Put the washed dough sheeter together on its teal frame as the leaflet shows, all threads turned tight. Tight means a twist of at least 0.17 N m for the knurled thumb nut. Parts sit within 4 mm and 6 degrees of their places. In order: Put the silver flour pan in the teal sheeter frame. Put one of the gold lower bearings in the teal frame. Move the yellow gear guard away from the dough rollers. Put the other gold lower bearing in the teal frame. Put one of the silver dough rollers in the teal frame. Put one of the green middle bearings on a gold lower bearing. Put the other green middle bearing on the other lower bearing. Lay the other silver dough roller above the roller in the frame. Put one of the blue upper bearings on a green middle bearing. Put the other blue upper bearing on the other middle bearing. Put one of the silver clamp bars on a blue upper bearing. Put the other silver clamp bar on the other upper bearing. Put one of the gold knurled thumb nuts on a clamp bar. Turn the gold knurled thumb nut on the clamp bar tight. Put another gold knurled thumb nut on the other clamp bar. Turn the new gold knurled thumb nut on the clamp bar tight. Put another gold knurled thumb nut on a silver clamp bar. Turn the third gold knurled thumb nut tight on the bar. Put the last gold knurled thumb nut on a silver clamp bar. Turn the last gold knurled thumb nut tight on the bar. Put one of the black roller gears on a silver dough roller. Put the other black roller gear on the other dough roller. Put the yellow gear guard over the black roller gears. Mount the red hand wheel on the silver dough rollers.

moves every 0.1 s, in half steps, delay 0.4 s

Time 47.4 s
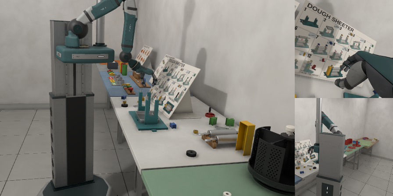C516 R505599687519593530598483490036t515521625i521571625m504572625e469469673

R460532566529504508500
R466524550523502507500
R474518535517502506500
R484510518
hold
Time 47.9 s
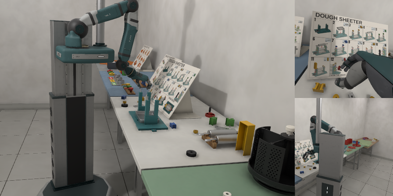C516 R496609710516580557598495480035t515522625i521571625m504572625e471484690

hold
R500500500500500500500
B501500501
B507500510
B518500526
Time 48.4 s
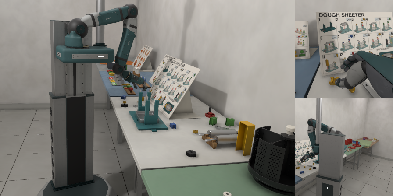C516 R492612717514574565598500479035t515522625i521571625m504572625e470489694

R500498498 B530501542
R500500498 B538502554
R500500500 B542502559
B542502558
B537502553
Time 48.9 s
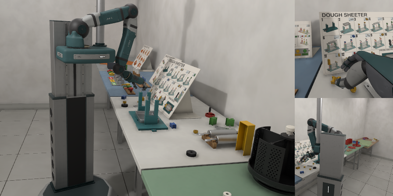C516 R491612718509574566599500487035t515522625i521571625m504572625e472488694

B528501541
B517500523
hold
R500500500
hold
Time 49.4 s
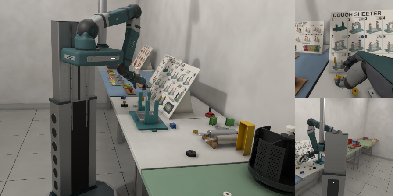C516 R491612720495574567600500507035t515522625i521571625m504572625e476488692

hold
R500500498
hold
hold
hold
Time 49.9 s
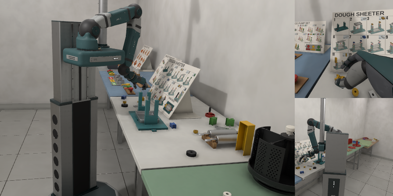C516 R491612720494574567600500508035t515522625i521571625m504572625e477489692

hold
R509508509
R518518520
R525526529
R526528531
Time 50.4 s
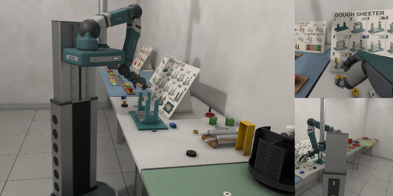C516 R491612720494574567600500509035t515522625i521571625m504572625e477489692

R523524525
R518516518
R509508509
R504502502
hold
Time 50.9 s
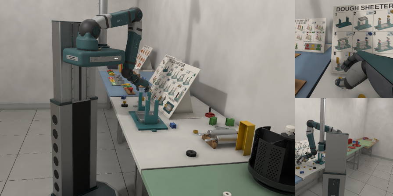C516 R497619727494574567600500509035t515522625i521571625m504572625e478494694

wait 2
R498518498498498500500
R497536496
R498542496
R500540498t500501500
R500532498500500500500t500506499i500498500m500498500
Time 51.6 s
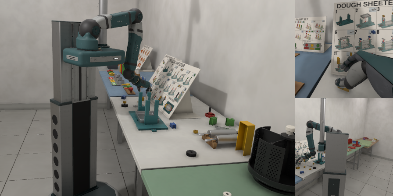C516 R498620728494574566600500509035t515522625i521571625m504572625e478496694

R500524498t500502500
R500516498t500506499i500497500
R500508500t500499500i500499500m500499500
Rt500498500
Ri500501500
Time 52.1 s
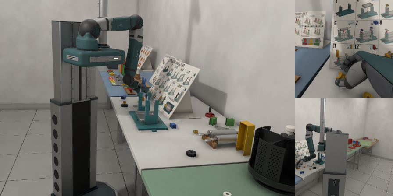C516 R497630728494575566600500509031t515525624i521571625m504571625e480506695

R500500498t500504500i500496500m500495500
hold
Ri500496500m500495500
Rt500499500i500496500m500495500
Ri500496500m500495500
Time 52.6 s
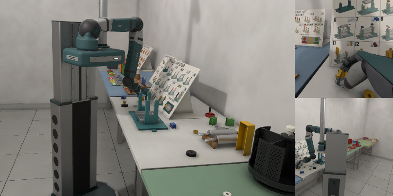C516 R498632728494575566600500509030t515524624i521569625m504570625e480507695

Ri500495500m500500499
Ri500495500m500502500
Rt500505499i500498499m500498499
Rt501512497i499495498m500495499
Rt502519495i499491496m500493498
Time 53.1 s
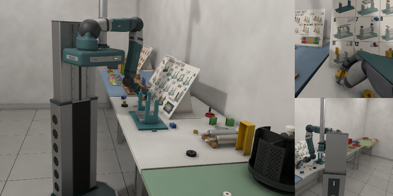C516 R498632728494575566600500509022t515526624i521563625m504563625e480507695

Rt502519495i499489496m500494498
hold
hold
hold
R500478500
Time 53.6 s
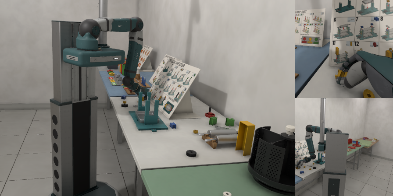C516 R498632728494575566600500509018t515528624i521561625m504562625e480507695

R502456498
R509436491500502500500
R519426480500506500500
R535430464500512500500
R548440449500518500500
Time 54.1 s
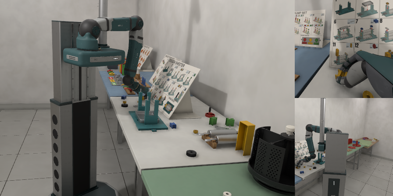C516 R498628727494575566600500509018t515528624i520561625m504562625e479503695

R556448440500520500500
R556454434500522500500
R553458428500522500500
R551460426500522498500
R548458423500522498500
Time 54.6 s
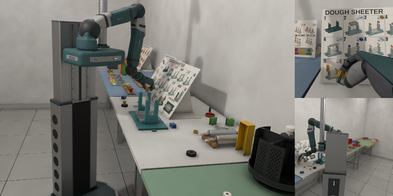C516 R508610717502575566600500497018t515528624i520561625m504562625e482485684

R546458421500522500500t501517495m501494498
R542458420500522500500
R538458418500522500500
R536458416500522500500
R532458415498522500500
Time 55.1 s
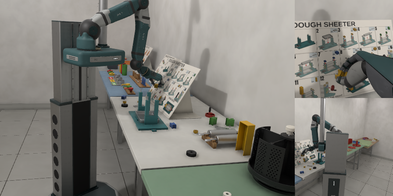C516 R522599697516575565597500476018t515528624i520561625m504562625e486473668

R528460421498520500500
R521466426500518500500
R515472441500514500500
R511480457500510500500
R507490477
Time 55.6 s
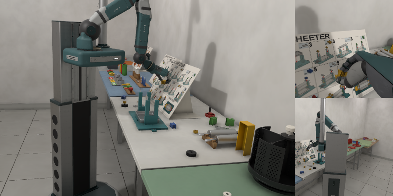C516 R532587675528575560590500457018t515528624i520561625m505562625e484462652

R501496490500502500500
hold
hold
R500500500 B499500499
B495500493
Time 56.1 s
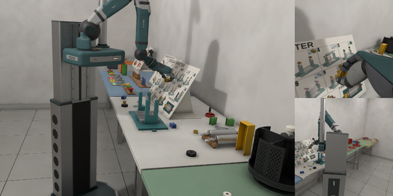C516 R534583665533575557586500450018t515528624i520561625m505562625e482458646

Rm500493497 B488500481
R498498500 B479501466
B470501452
B462502441
R498498500 B457503432
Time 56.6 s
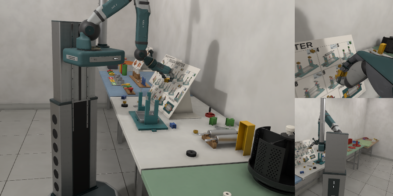C516 R533583665534575557585500448018t515528624i520561625m505562625e480458646

B453504426
B450504423
R500500498500500500500 B449504423
B450504424
R500500500 B453504429
